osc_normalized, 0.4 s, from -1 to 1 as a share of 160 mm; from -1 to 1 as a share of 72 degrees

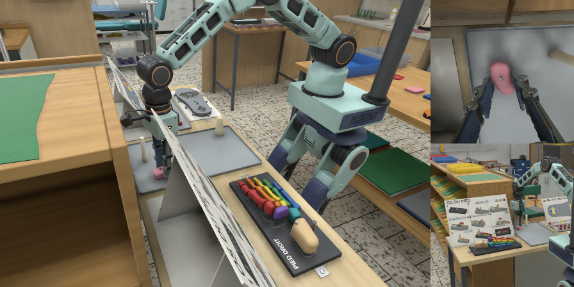R 644 74 897, 0 0 -100, 23 -97 0, 33. Base. Camera 764 697 1389, -34 -76 -55, -92 39 3

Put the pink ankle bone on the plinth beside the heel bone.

[-0.071, 0.010, 0.352, 0.000, -0.001, 0.004, 0.99, 0.000, 0.000, 0.000]
